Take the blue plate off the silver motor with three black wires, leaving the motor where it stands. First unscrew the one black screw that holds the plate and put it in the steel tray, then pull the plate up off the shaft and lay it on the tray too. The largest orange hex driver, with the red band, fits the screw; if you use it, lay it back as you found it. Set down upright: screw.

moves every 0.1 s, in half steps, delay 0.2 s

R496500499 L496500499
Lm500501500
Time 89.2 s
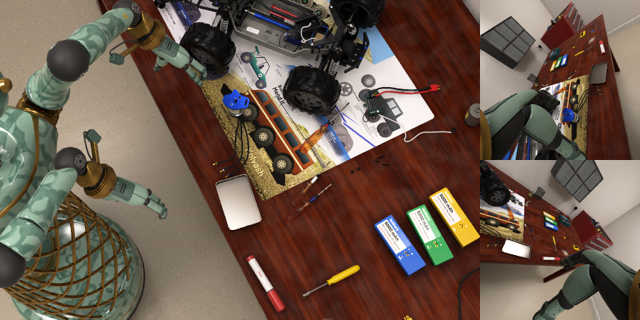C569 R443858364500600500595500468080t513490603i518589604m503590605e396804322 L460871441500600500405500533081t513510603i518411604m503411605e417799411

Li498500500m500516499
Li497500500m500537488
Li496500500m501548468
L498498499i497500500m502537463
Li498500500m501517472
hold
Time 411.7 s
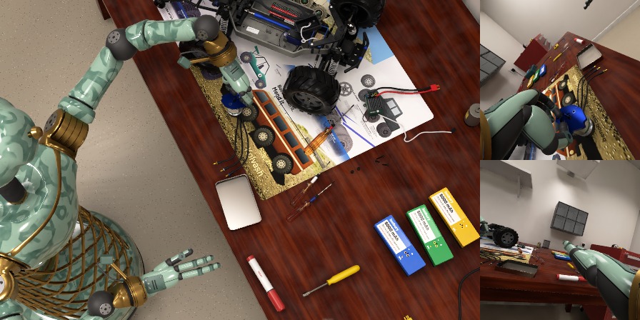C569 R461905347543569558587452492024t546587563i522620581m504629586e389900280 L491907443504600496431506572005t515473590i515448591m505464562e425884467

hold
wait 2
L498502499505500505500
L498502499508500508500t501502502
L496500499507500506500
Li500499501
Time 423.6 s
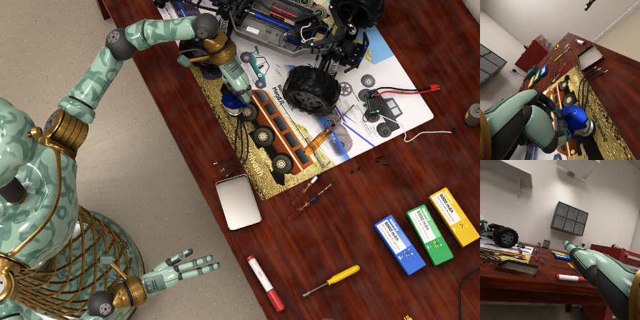C569 R461905347543569558587452492024t546587563i522620581m504629586e389900280 L491906444504600495431506572000t515469590i516453592m506463557e425884467

Lt500502500i499497500m500501504
hold
Lm500500503
hold
hold
hold
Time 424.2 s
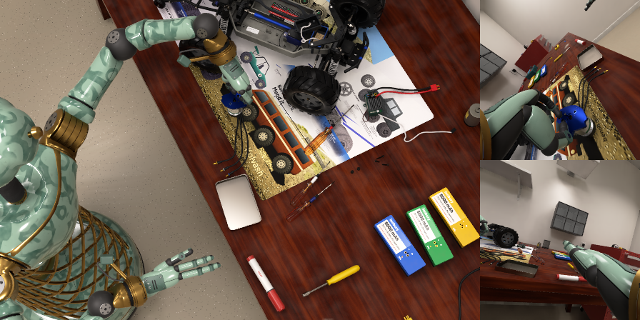C569 R461905347543569558587452492024t546587563i522620581m504629586e389900280 L492906444504600495431506572005t515473590i515448592m506463561e425884467

hold
Lm500500501
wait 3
L496502499503500503500
L496504499507500506500
hold
L498500499504500501500
L498500499502500501500
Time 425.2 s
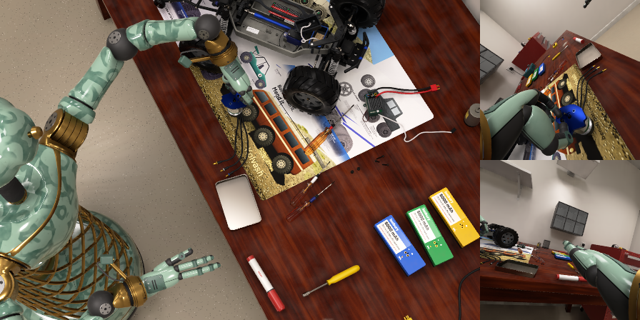C569 R461905347543569558587452492024t546587563i522620581m504629586e389900280 L491906444502600498431503572005t515473590i515448592m506463562e426883466

hold
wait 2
L494500498t500496501i501504500
Li501505500
Lt500496500i501505500
Lt500497500i500505500
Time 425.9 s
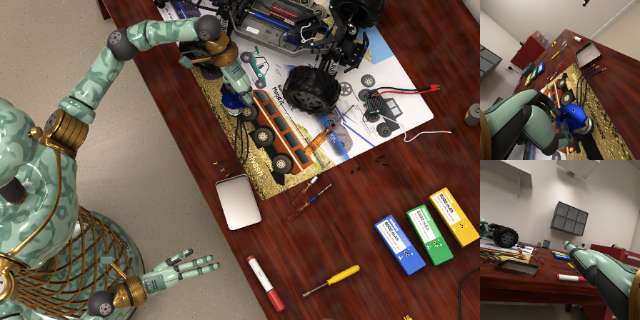C569 R461905347543569558587452492024t546587563i522620581m504629586e389900280 L491907444501600499431502572005t515473590i515448592m506463562e426883466

Lt500497500i500503500
Lt500497500i499500500
Lt500500499i500502499
Lt500498497i501504497m500500498
L498500499m500500497
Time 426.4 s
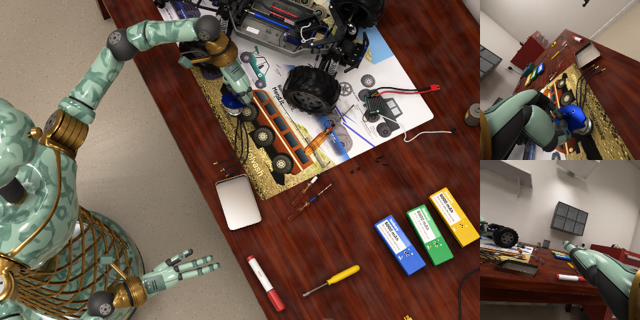C569 R461905347543569558587452492024t546587563i522620581m504629586e389900280 L491907444501600499431502572000t515468591i515453592m506463562e426883466

Lt500498499
Lt500499500i500501500m500500497
L496496499t500500501m500500497
hold
L498496499
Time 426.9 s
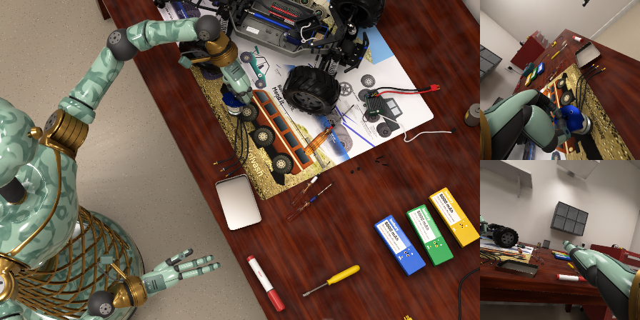C569 R461905347543569558587452492024t546587563i522620581m504629586e389900280 L491907444501600499431502572000t515467589i516456590m506463559e426883466

L498496499t500499500i500502500
L497496497
hold
Lt500498499
Li500502499
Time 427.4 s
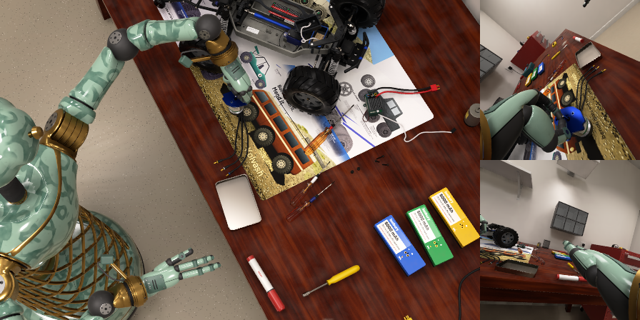C569 R461905347543569558587452492024t546587563i522620581m504629586e389900280 L491906444501600499431502572000t515467590i516456592m506463557e426882466

Li500503498
L496498499t500497499i501503498
L496500499i501503498m500500499
Li501503499m500500498
L496502499i500502499
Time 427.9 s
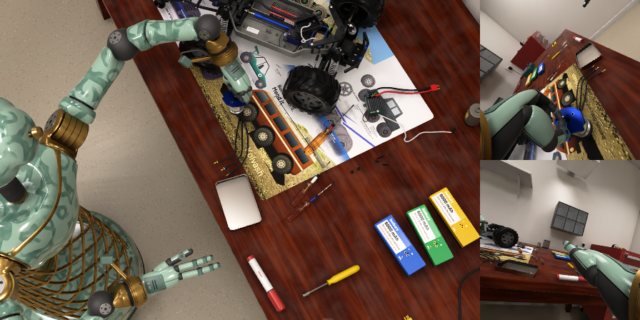C569 R461905347543569558587452492024t546587563i522620581m504629586e389900280 L491906444501600499431502572000t515467590i516458591m506463557e426883466

Lt500499500i500499500m500500501
Lt500505500i499494500m500500504
Lt500503500m500500505
Lt500503500m500500504
Lm499500503
